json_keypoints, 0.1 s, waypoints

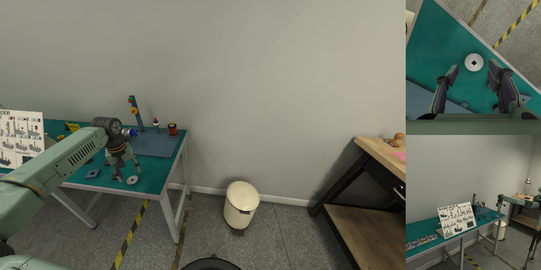R 589 395 58, 0 1 -100, -62 78 0, 62. Base. Camera 243 12 553, 80 11 -58, 14 -99 0
{"arm": {"points": [588.2, 394.5, 178.4, 614.3, 363.0, 58.4, 563.3, 427.4, 58.5]}, "base": [0.0, 0.0, 0.000]}

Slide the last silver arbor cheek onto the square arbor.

{"arm": {"points": [588.0, 394.2, 163.4, 613.8, 363.2, 43.2, 562.8, 427.6, 43.7]}, "base": [0.4, 0.5, 0.000]}
